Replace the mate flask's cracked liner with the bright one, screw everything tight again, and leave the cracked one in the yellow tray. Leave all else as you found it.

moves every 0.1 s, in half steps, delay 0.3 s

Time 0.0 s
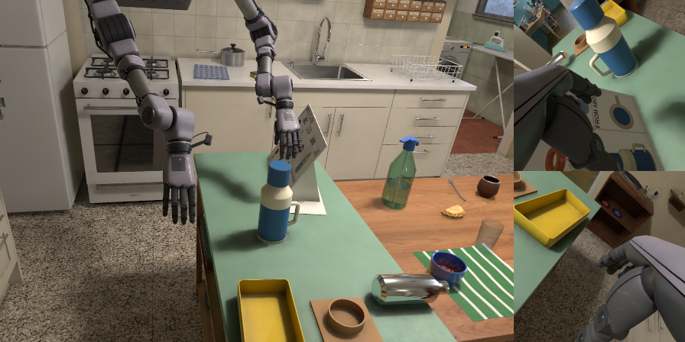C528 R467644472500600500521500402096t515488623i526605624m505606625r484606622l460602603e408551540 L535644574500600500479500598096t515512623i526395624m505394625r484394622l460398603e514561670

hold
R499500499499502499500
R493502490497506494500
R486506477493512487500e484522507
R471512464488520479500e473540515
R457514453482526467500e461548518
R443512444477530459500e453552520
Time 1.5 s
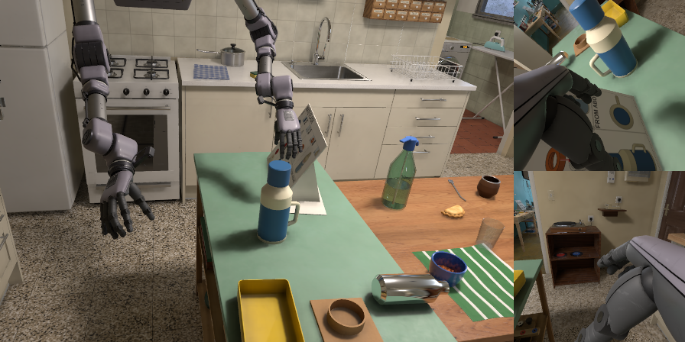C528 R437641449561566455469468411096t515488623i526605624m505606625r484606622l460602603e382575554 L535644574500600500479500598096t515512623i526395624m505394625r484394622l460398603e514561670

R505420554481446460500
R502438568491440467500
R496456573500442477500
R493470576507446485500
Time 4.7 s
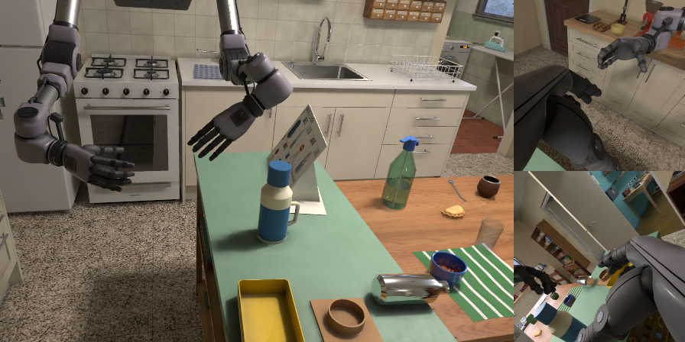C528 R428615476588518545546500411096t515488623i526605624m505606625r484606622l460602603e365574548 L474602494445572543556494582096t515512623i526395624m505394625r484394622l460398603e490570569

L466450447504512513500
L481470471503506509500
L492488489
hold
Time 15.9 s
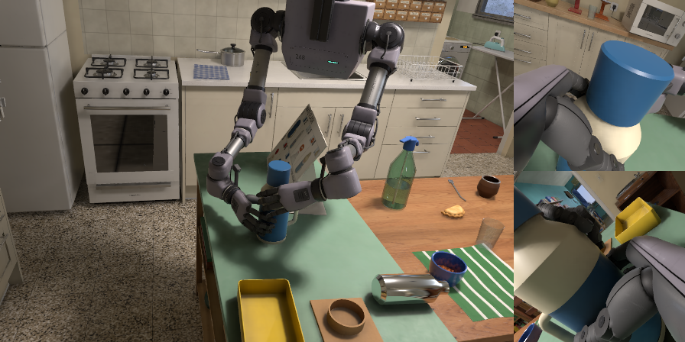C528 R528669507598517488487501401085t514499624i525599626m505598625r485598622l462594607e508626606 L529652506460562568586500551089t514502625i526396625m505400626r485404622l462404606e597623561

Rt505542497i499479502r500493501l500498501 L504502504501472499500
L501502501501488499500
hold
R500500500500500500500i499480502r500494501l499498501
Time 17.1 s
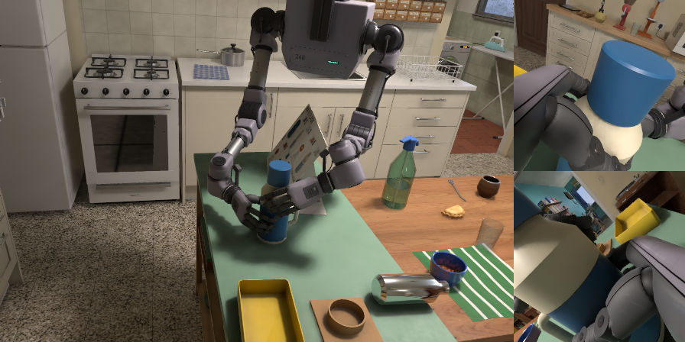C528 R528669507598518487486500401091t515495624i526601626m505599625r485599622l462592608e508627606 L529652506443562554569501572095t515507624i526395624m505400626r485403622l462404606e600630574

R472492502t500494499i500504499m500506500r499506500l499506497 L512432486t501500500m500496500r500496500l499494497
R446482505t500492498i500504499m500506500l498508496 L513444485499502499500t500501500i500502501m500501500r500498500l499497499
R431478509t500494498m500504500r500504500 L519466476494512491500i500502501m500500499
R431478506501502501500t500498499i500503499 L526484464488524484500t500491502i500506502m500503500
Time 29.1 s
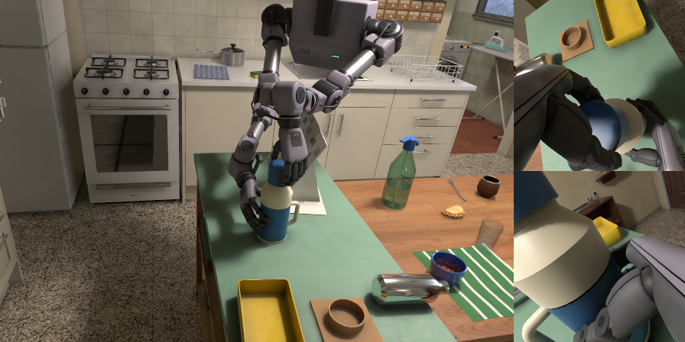C528 R528670508580543458453500412086t515498625i525600625m505598625r485597622l462593607e522614619 L528631506475592531444461573066t515493625i524413626m505411625r486419622l465419609e567594579

Ri500482503r500493501 L501500507503386503500t502474497i498520498m500511498
Ri500482503r500493501 L501500504503428503500t500491500i499507500m500504500
Ri500482503r500493501 Lt500501500i500499500m500499500
Ri500482503r500493501 L500502500r500499500l500499500
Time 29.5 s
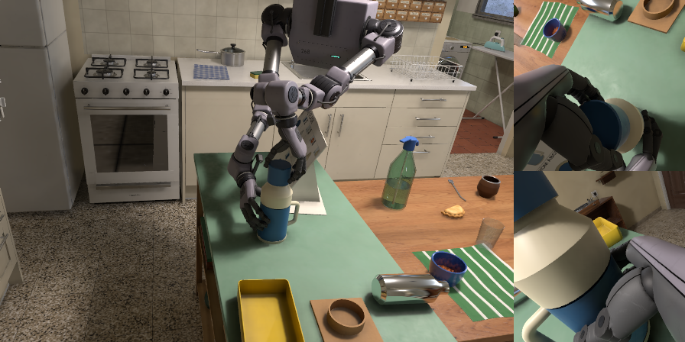C528 R528670508580543458453500412086t515498624i525600626m505598625r485597622l462593607e522614619 L529631506460592502408460507066t516493625i524412626m505411625r486419622l465419609e565590577

Ri500481503r500493501 L500502500501506501500i500499500m500499500r500498500l500498500
Ri500481503r500493501 L501502499501542501500t500499500m500499500
Ri500481503r500493501 L500500497501584501500t500502500i500498500m500497500r500496500l499497500
Ri500481503r500493501 L500500494500606503500t499505500i500495500m500495500r499493500l499495500
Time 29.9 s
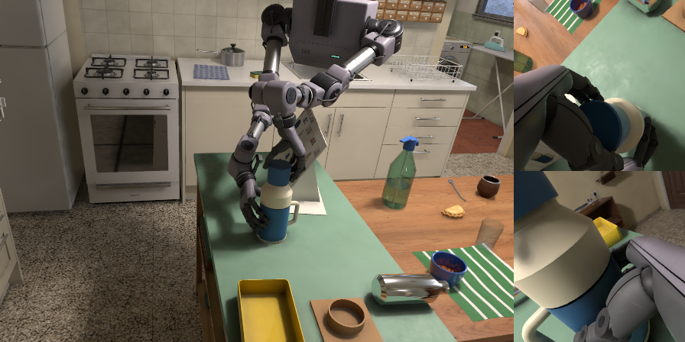C528 R528670508580542458453500412086t515498624i525600625m505598625r485597622l462593607e522614619 L529631506460592498408460497071t516496625i524410625m505409625r486418622l465418609e565589576

Ri500482503r500493501 L496500493499612501500t499506500m500496500r499491500l499495500
Ri500481503r500493501 L496500493499614501500t499504500r499491500l499494499
Ri500481503r500493501 L493498496500616500500t500501500l499494498
Ri500482503r500493501 L493500496500614500500
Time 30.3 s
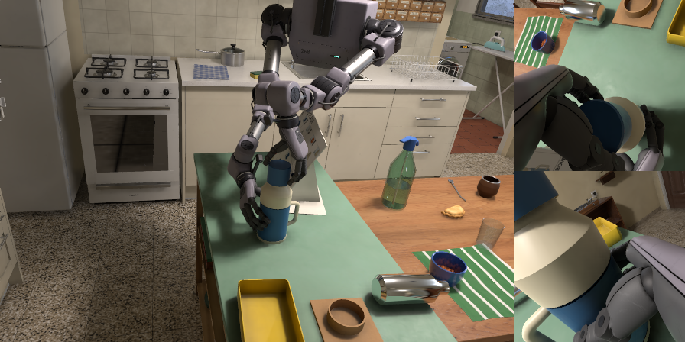C528 R528670508580542458453501412086t515499624i525601625m505598625r485598622l462593607e522614619 L529632506467591524426459554080t516501625i525406625m505405625r485411622l463412609e567593578

Ri500482503r500493501 L492500497500614500500
Ri500482503r500493501 L493500498499616501500
Rt503543496i500482503r500493501 L493498501499612501500
Ri500482503r500493501 L491500503500612500500
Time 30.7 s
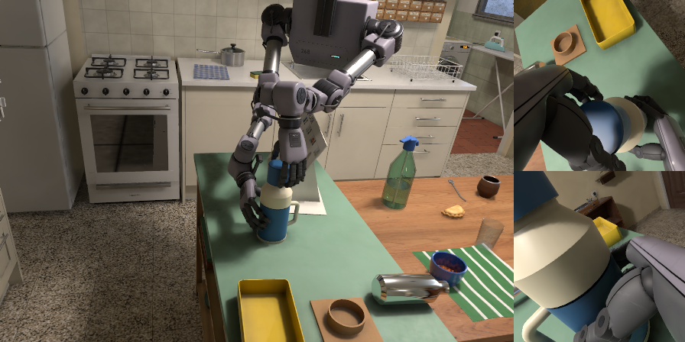C528 R528670508580542458453501412086t515499624i525601625m505598625r485598622l462593607e522614619 L528632506496591541490459591082t515502625i525405625m505405625r485405622l462406607e568595577

Ri500482503r499493501 L493500504500612500500
Ri500482503r499493501 L494500506500614500500
Ri500482503m499486501r499493501 L496500507500612500500
Ri500482503m499486501r499493501 L497498508501612501500
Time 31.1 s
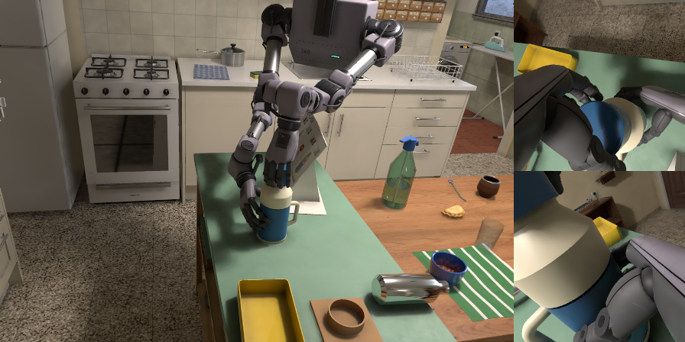C528 R528670508580542458453501412086t515498625i525601625m505598625r485597622l462593607e522614619 L528631506527591531559459570082t515502625i525405625m505405625r485405622l462406607e569593575

Ri500482503r499493501 L500500508501616501500
Ri501482503m499486500r499493501 L501500507500614500500
Ri501482503m499486500r499493501 L503500509500614500500
Ri501482503m499486500r499493501 L503498509500616500500
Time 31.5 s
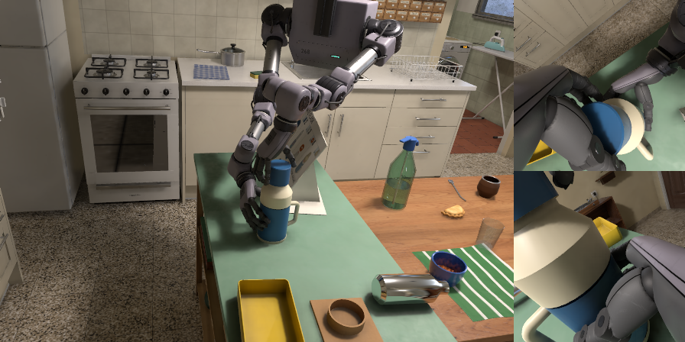C528 R528670508580543458453500412086t515498625i525601625m505598626r485597622l462593607e522614619 L528631507541591502591459505082t515502625i525405625m505405625r485405622l462406607e569589572

Ri501482503m499486500r499493501 L504500507500612500500
Ri501482503m499486500r499493501 L506500506500612500500
Ri501482503m499486500r499493501 L508500503500614500500
Ri501482503m499486500r499493501 L508500503500612500500
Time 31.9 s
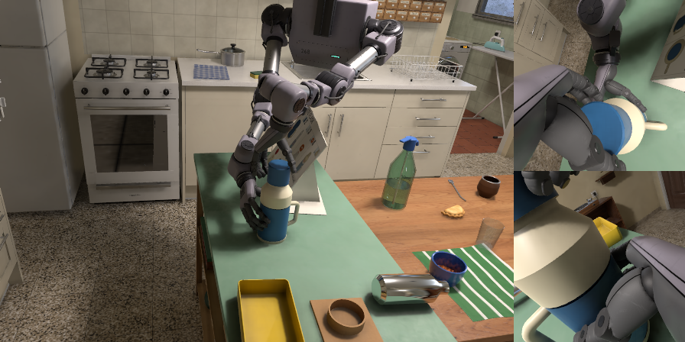C528 R528670508580543458453500412086t515499625i525601625m505598626r485597622l462593607e522614619 L528631507530591471566459437082t515502625i525405625m505405625r485405622l462406607e568584570

Ri501482503m499486500r499493501 L507500502501606499500i500502500m500502500r500501500l500501501
Ri501482503m499486500r499493501 L504502501501570499500t500496500i500505500m500505500r500505500l501504502
Ri501482503m499486500r499493501 L503500500500528500500t500493500m500505500r501508500l501504502
Ri501482503m499486500r499493501 L500500500500504500500t500491499i500505500m500505500r500504500l501505502
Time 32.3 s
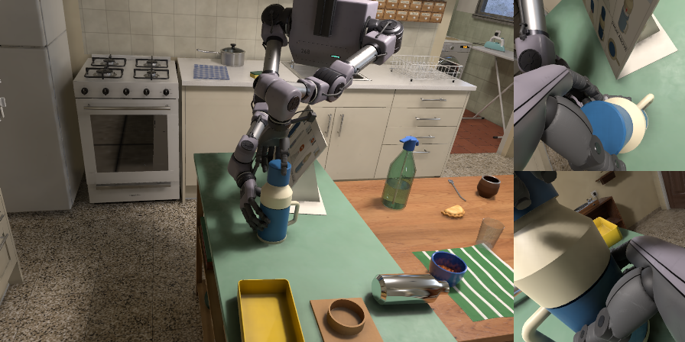C528 R528670508580543458453500412086t515499625i525601625m505598626r485598622l462593607e522614619 L528631507500591459501459409082t515502625i525405625m505405625r485405622l462406607e566582571

Ri501483503m499486500r499493501 Lt499503500i500505500m500505500r500504500l501504501
Ri501483503m499486500r499493501 L500500500t499500500i500501500m500501500r500504500l501504500
Ri501483503m499486500r499493501 Lt500485500i499507500m500503500l501503500
Ri501482503m499486500r499493501 Lt502465497i499514500m500506499
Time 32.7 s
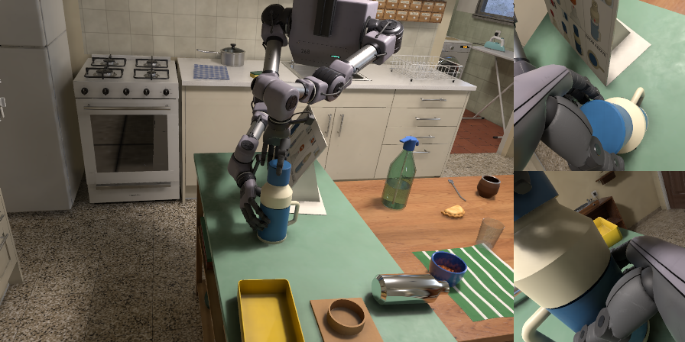C528 R528670508580543458453500412086t515498625i525601625m505598626r485597622l462593607e522614619 L528631507496591460490459409071t515497624i524411625m505411625r486412622l463412609e566582571

Ri501482503m499486500r499493501 Lt503457493i498522498m500510498
Ri501483503m499486500r499494501 L499500501500492500500t503462494m500511499
Ri501483503m499486500r499494501 L497502500500454500500i498525497m500515498r500503500l501503500
Ri501483503m499486500r499494501 L493502498497412500500t503469495i498522498m500514498
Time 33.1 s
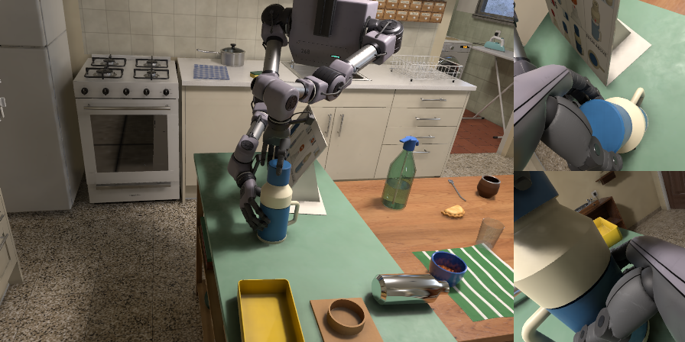C528 R528670508580543458453500412086t515498624i525600626m505598626r485597622l462593607e522614619 L529631507496592460491460409066t515492625i524411625m505411625r486415622l464415609e566582571

Ri501483503m499486500r499494501 L492502497497390500500t504474497i499518499m500513499r500503500
Ri501483503m499486500r499494501 L492502494497386500500t504477498i499517499m500512499
Ri501483503m499486500r499494501 L493502493497382500500t504479498i499515499m500511499
Ri501483503m499486500r499494501 L494502491497382500500t503481499m500510500
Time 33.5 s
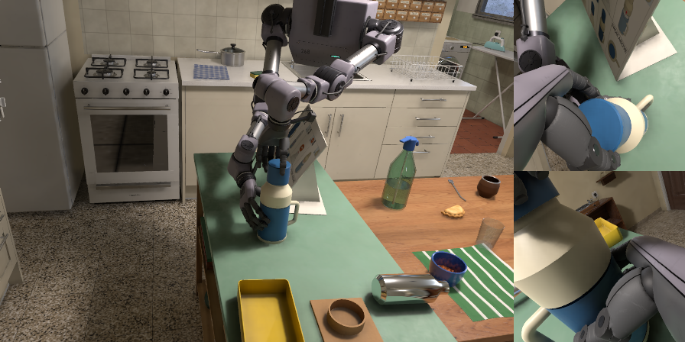C528 R528670508580542457453500412086t515498624i525601625m505598626r485598623l462593607e522614619 L528631507516592463535460415066t513492624i524412625m505411625r486418622l465418609e567582570

Ri501483503m499486500r499494501 L497502491497382500500t502482499m500510499
Ri501483503m499486500r499494501 L500500492499384499500t502482499i499515500m500509499
Ri501483503m499486500r499494501 L500500492499384499500i499514500
Rt504543496i501483503m499486500r499494501 L503500492499384499500
